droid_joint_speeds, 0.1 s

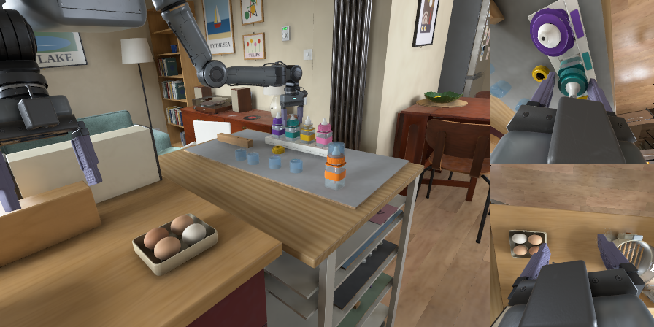R joints -12 -8 20 130 -12 -97 -10, 385 -342 279, 33 -9 -94, -2 -100 9, 94. L joints 10 16 58 71 4 -90 73, 292 676 125, 0 0 -100, 69 72 0, 64. Torso joints 715. Base. Camera 805 -491 436, -52 77 -37, 84 53 -7

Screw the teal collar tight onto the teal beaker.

[0.00, 0.00, 0.00, 0.00, 0.00, 0.00, 0.00, 0.00, 0.13, 0.02, -0.09, -0.12, 1.12, 0.02, 1.20, 0.32, 0.000, 0.000, 0.000, 0.00]
